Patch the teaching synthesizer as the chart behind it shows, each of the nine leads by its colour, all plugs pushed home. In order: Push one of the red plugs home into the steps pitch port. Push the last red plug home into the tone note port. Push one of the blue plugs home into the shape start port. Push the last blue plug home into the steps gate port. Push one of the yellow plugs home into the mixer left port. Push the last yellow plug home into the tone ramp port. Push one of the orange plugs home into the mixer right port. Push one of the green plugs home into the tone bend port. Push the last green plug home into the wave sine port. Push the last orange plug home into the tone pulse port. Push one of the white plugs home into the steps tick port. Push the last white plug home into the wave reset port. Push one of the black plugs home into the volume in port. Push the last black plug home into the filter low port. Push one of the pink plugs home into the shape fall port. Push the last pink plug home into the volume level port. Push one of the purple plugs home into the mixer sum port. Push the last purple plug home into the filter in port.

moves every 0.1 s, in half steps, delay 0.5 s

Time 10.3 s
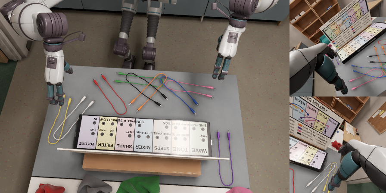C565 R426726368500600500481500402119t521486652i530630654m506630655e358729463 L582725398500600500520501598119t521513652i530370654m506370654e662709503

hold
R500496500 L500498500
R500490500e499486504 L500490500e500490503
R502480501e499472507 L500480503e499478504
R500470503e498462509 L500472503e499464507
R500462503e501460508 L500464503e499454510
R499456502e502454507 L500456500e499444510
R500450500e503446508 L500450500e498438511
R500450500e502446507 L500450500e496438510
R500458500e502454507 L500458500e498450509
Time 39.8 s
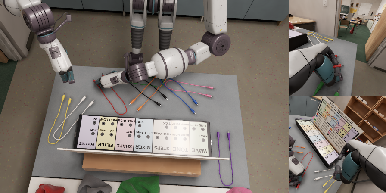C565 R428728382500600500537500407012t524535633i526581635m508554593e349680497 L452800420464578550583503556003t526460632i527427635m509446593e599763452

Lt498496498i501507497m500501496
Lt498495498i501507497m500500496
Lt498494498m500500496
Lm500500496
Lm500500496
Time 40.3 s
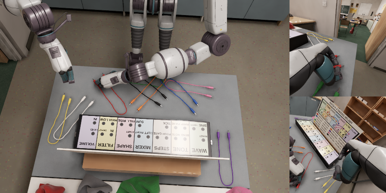C565 R428728382500600500537500407012t524535633i526581635m508554593e349680497 L452800420464579550583503556000t527458632i528430635m509446592e599763452

hold
Lm500500496
hold
Lm500500496
hold
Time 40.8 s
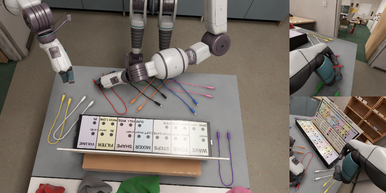C565 R428728382500600500537500407012t524535633i526581635m508554593e349680497 L452800420464578550583503556000t527458632i528432635m509446585e599763452

Lm500499498
hold
L500506500
L500502500
L500496500
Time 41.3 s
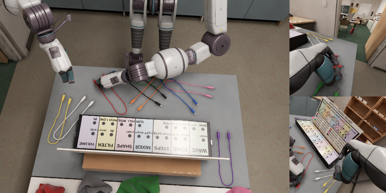C565 R428728382500600500537500407012t524535633i526581635m508554593e349680497 L452800420464578550583503556000t527458632i528432635m509446579e599763452

L500490500
L498486499t499495498i500504498m500499499
L500482500t500497499i500503499e504492493
L500476500t500498499i500502499m500500501e505492491
L500462500m500500503e506492490
L500456500
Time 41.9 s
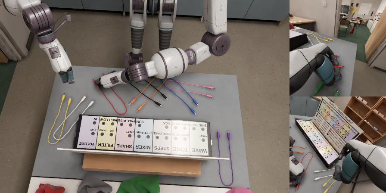C565 R428728382500600500537500407012t524535633i526581635m508554593e349680497 L452800420464579550583502556000t525458633i528432635m509445579e599763452

L501458498m500500502
L500472500
L502488501502500501500m500501501
Lt501497499
Lm500500501
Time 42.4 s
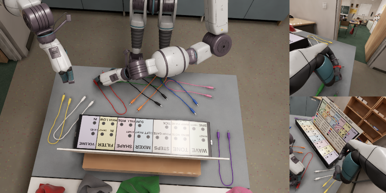C565 R428728382500600500537500407012t524535633i526581635m508554593e349680497 L452791420464579550583503556000t525458633i527432635m509444581e600762449

hold
L500498497t500496499i500503499
L504488493500502500500m500500498
L512472484500504500500t501495498i501505498m500499497
L522450472500506500500
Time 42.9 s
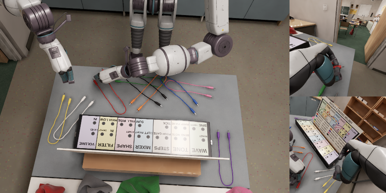C565 R428728382500600500537500407012t524535633i526581635m508554593e349679497 L452787420463578550583503556000t525458633i527432635m509445582e600761448

L530438463499508502500
L533436462497508500500t500494498i501505498m500500499
L533446468497508500500t500493497i501506497
L535452469496508499500t500495498i500504498m500500499
L536460471493510496500i501504498
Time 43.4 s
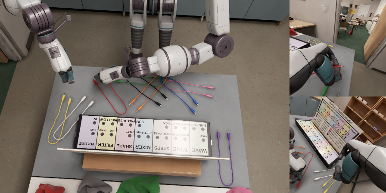C565 R428728382500600500537500407012t524535633i526581635m508554593e349679497 L453783418464578551584503554000t525458633i527432635m509444580e601760446

L542466473490510494500
L547472474487512494500
L551476475484512494500t501495498
L555484477480512493500
L557490478475512492500
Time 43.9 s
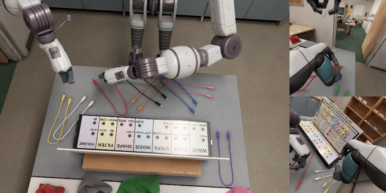C565 R428728382500600500537500407012t524535633i526581635m508554593e349679497 L464768408469581550588505547000t525458633i527432635m509444579e607750436

R501502498499500502500 L561494479474514490500
R508504494496498502500 L568496480473516492500
R519508487493498502500 L575496478470516492500t501494497i501505497
R533516478488498505500 L578498478467516492500t501495498i500504498
R546522469482496508500 L576500477466516494500t500494498i500505498
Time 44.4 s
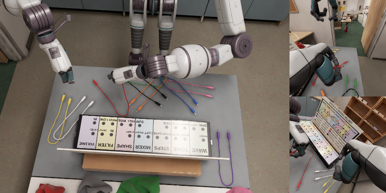C565 R428728381500600500537500407012t524535633i526581635m508554593e349679497 L478763401479590537593507537000t526458633i528432636m509444579e617742432

R560530459475494510500 L575500478467516495500t500495498i500504499
R570536450471496512500 L572500478469514496500t501495498i501504498
R577540445467496513500 L564502476470512498500
R580540442465496512500 L555504474473510497500
R579542444465498512500 L548504470473510497500
